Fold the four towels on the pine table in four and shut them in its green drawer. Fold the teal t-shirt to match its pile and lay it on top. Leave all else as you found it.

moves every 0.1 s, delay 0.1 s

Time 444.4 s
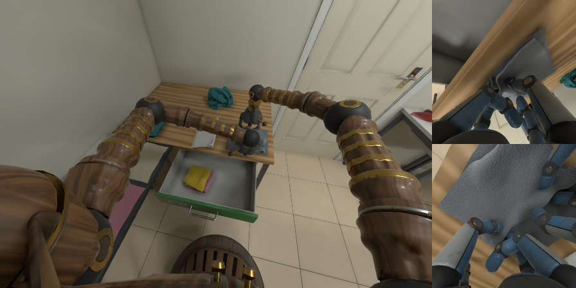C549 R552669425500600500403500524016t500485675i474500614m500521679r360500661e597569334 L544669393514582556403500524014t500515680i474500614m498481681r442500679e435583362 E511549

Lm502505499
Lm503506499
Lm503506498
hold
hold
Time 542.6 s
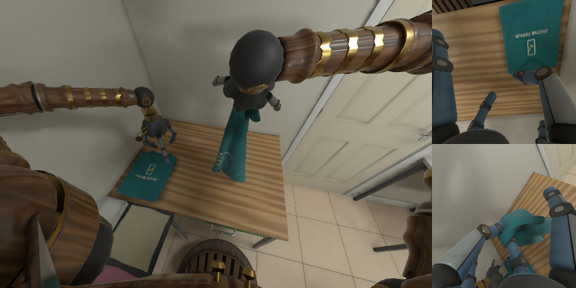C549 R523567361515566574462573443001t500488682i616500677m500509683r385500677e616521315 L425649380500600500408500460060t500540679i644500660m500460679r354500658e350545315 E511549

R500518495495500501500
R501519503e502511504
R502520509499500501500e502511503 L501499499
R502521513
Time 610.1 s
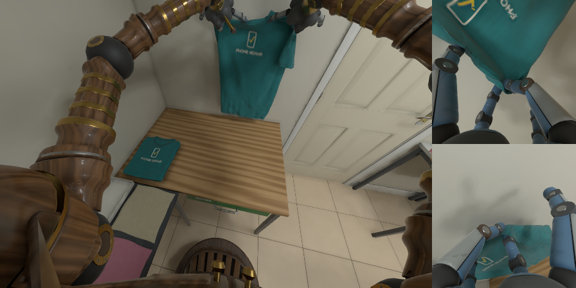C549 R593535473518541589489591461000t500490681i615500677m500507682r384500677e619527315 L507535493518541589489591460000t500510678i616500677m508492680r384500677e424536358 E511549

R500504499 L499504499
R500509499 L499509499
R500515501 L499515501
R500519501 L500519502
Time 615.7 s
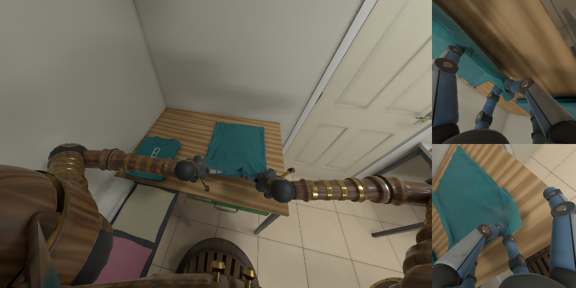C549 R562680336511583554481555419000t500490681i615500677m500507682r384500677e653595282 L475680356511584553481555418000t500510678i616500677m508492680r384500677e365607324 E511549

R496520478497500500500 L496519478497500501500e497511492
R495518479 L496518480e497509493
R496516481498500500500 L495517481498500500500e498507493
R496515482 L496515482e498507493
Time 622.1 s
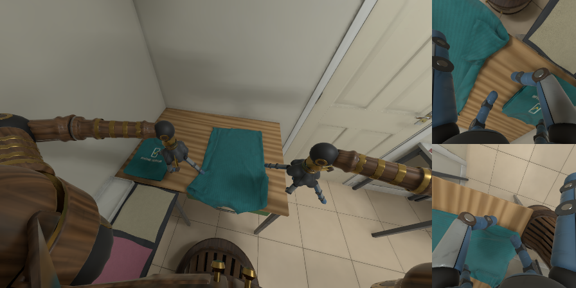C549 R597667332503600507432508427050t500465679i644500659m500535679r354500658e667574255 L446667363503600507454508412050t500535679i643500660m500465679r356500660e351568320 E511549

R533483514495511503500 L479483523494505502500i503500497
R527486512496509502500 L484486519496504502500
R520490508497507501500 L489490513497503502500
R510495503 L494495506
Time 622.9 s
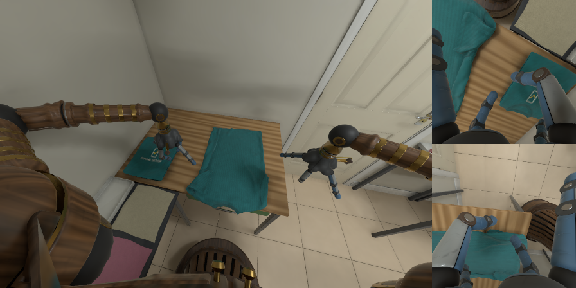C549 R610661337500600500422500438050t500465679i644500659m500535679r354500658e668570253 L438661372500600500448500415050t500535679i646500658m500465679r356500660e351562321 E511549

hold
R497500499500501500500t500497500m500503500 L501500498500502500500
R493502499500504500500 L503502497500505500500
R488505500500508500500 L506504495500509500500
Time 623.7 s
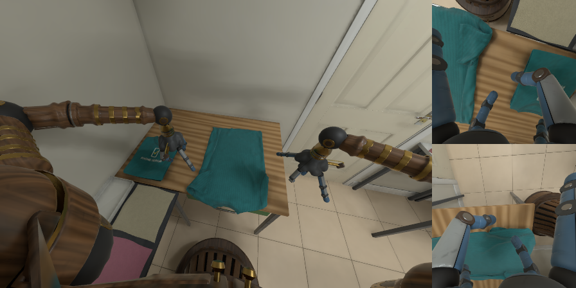C549 R600665338500600500410500457056t500462679i644500659m500538679r354500658e666575259 L443664369500600499428500431050t500535679i646500658m500465679r356500660e354562324 E511549

R480509500500513500500 L509506492501516500500
R479508501501513500500 L510506493501516500500
R479509501501513500500 L511506492500516500500
R480510500500513500500 L512507492500515500500e510502511
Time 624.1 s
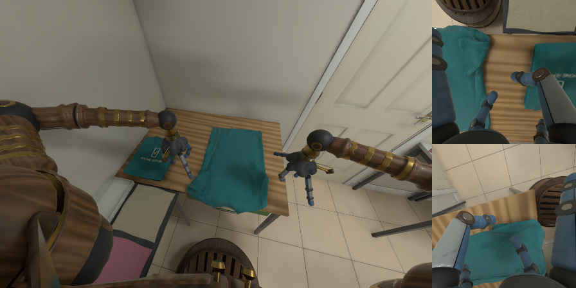C549 R591670339500600500403500476056t500462679i644500659m500538679r354500658e663582265 L447667366500600500413500451050t500535679i646500658m500465679r356500660e357564327 E511549

R481512500500512500500 L513508493500515499500
R482514500500510500500 L515509493500516499500
R482516499500509500500 L517510492500516500500
R483517499500509500500 L519510492500515500500
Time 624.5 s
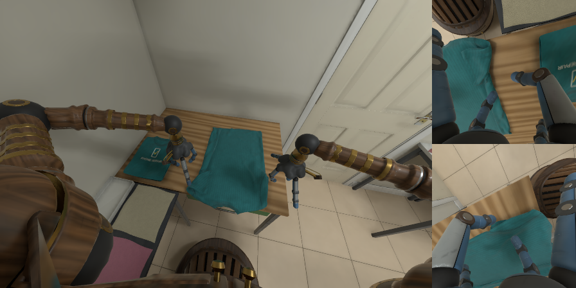C549 R583676339500600500400500493056t500462679i644500659m500538679r354500658e660589271 L454672363500600500404500473050t500535679i646500658m500465679r356500660e361566332 E511549

R483518499500509500500 L519510493500515500500
R483518499501509500500e491515512 L519510493500516500500
R483518499501509500500e491516511 L519510493500516500500e518504516
R484518498500509500500 L519510493500515500500
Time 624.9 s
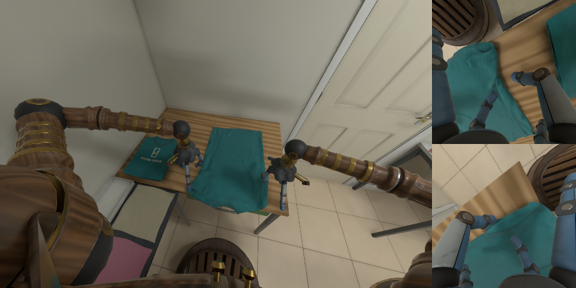C549 R576684339500600500400500507056t500462679i644500659m500538679r354500658e656596275 L462676360500600500400500497050t500535679i646500658m500465679r356500660e368568338 E511549

R484517499500509500500 L520510493500515500500
R485516499501507500500 L518509493500514499500
R488512499501506500500 L513507494500511499500
R493507498500504500500 L507504496500507500500
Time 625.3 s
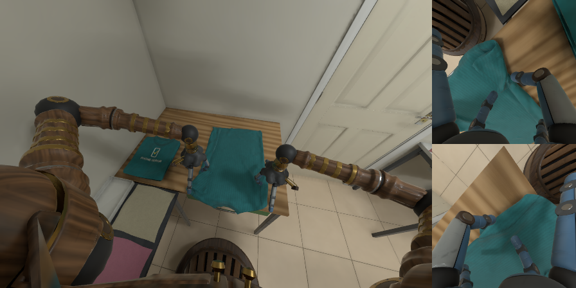C549 R570691339500600500402500519056t500462679i644500659m500538679r354500658e652603278 L470681358500600499402500518050t500535679i646500658m500465679r356500660e374571343 E511549

R497502498 L503501498
R499500499
hold
hold
R500502498
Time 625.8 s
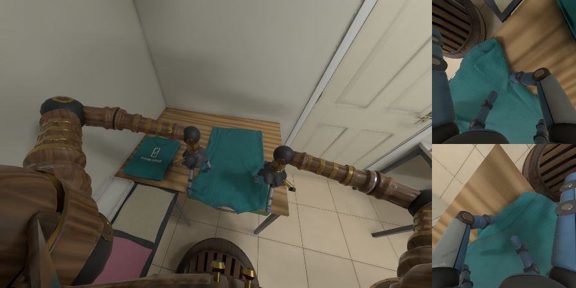C549 R569692339500600500402500520056t500462679i644500659m500538679r354500658e651604278 L471681358500600499402500520050t500535679i646500658m500465679r356500660e375571343 E511549

R500506497
R500510496
R499512496
R499513495
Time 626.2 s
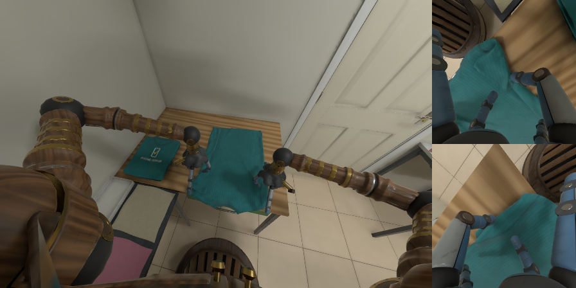C549 R569696338500600500402500520056t500462679i644500659m500538679r354500658e651606277 L471681358500600499402500520050t500535679i646500658m500465679r356500660e375571343 E511549

R499514494
R499514495
R500513495
R500510496
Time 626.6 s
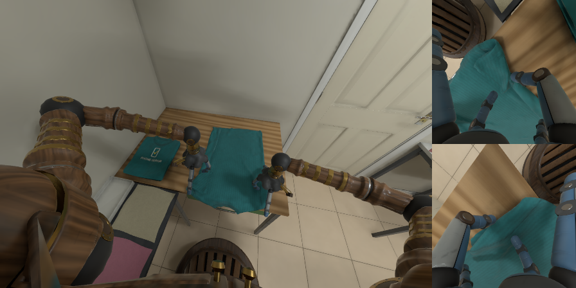C549 R569702336500600499402500520056t500462679i644500659m500538679r354500658e650609275 L471681358500600499402500520050t500535679i646500658m500465679r356500660e375571343 E511549

R499507497
R499504497
hold
hold
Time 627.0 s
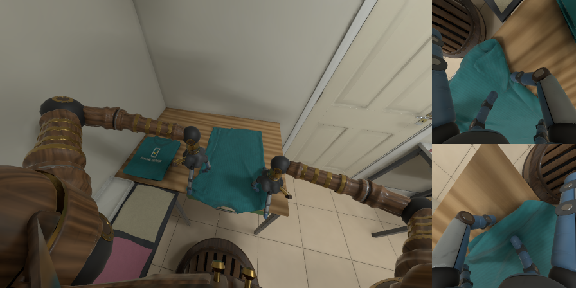C549 R568705335500600500402500520055t500462679i644500659m499537678r354500658e650611275 L471681358500600499402500520050t500535679i646500658m500465679r356500660e375571343 E511549

hold
Rm501501501
hold
Rt500506500i502500498m501496501
Rm501495500
Rt500506500m501495500
Rt500506500m501494500
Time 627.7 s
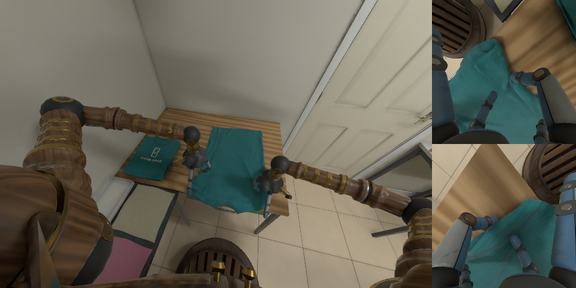C549 R568704335500600500402500520045t500468679i643500660m500533679r354500658e650611275 L471681358500600499402500520050t500535679i646500658m500465679r356500660e375571343 E511549

Rt500506500
Rt500506500m500495500
Rt500506500m500494500
Rt500506500m500494500
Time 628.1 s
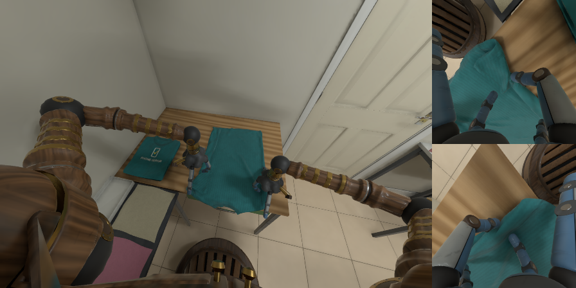C549 R568704335500600500402500520033t500475679i643500660m500528679r354500658e650611275 L471681358500600499402500520050t500535679i646500658m500465679r356500660e375571343 E511549

Rt500506500m500494500
Rt500506499m500494499
Rt500506499m500494499
Rt500506500m500494500
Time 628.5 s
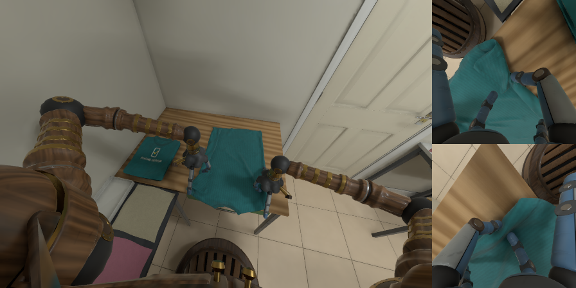C549 R568704335500600500402500520020t500483679i643500660m499522679r354500658e650611275 L471681358500600499402500520050t500535679i646500658m500465679r356500660e375571343 E511549

Rt500505500m501495500
Rt500505500m501495500
Rt500506500m501494500
Rt500505500m500494500
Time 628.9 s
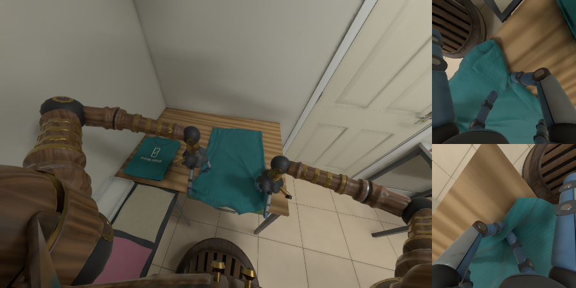C549 R568704335500600500402500520009t500489679i643500660m500518680r354500658e650611275 L471681358500600499402500520050t500535679i646500658m500465679r356500660e375571343 E511549

Rt500506499m500493499
Rt500507500m500498499
Rt500507500
Rt500507498i502500498m501491496
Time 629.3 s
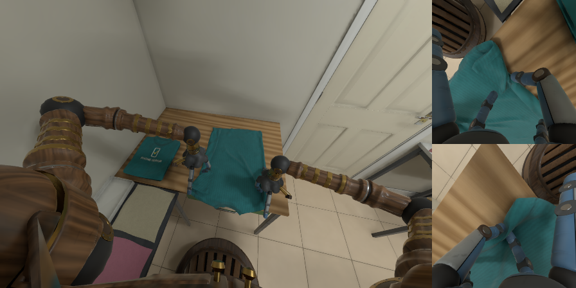C549 R568704335500600500402500520003t500493681i643500660m499517680r354500658e650611275 L471681358500600499402500520050t500535679i646500658m500465679r356500660e375571343 E511549

Rt500510492i499500501m501481491r503500503
Rt500515488i495500504m500473485r507500506
Rt500517487i492500506m500472483r508500506
Rt500519488i491500507r508500506
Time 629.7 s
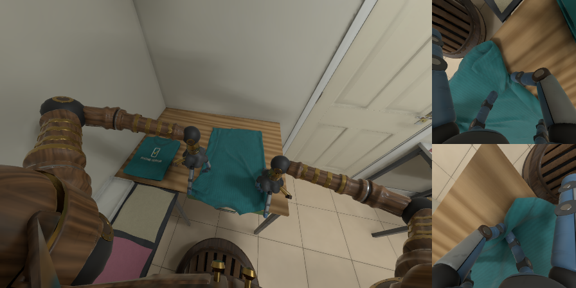C549 R568704335500600500402500520001t500492680i638500664m499513679r360500663e650611275 L471681358500600499402500520050t500535679i646500658m500465679r356500660e375571343 E511549

Ri492500506r508500506
Ri492500505m501475485r508500505
Rr508500505
Ri496500503r508500505
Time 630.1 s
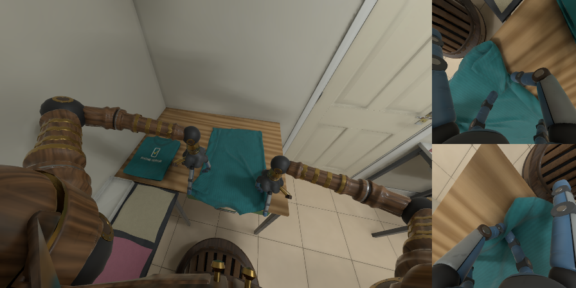C549 R568704335500600500402500520001t500492680i628500671m500513679r370500669e650611275 L471681358500600499402500520050t500535679i646500658m500465679r356500660e375571343 E511549

Ri494500504r508500505
Ri494500503r508500505
Ri501500499r508500504
hold
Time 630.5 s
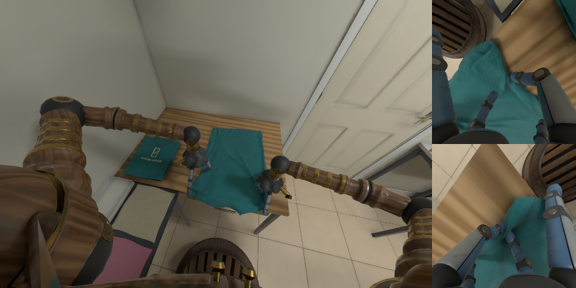C549 R568704335500600500402500520001t500491681i620500677m500512679r379500675e650611275 L471681358500600499402500520050t500535679i646500658m500465679r356500660e375571343 E511549

Rr504500502
Rr504500501
R499497500
R496494500
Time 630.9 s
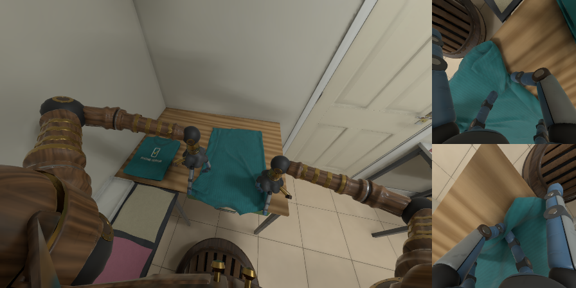C549 R568704335500600500402500520001t500491681i624500674m500512679r385500677e650610275 L471681358500600499402500520050t500535679i646500658m500465679r356500660e375571343 E511549

R493489501
R491485501
R490484501
R489485501
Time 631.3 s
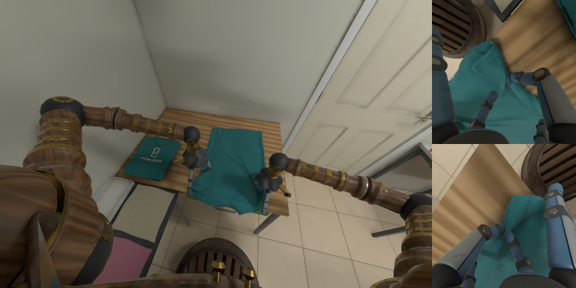C549 R565698336500600500402500520001t500491681i624500674m500512679r385500677e649609278 L471681358500600499402500520050t500535679i646500658m500465679r356500660e375571343 E511549

R489485501
R489485502e495494513
R488487502e494494514
R486488502
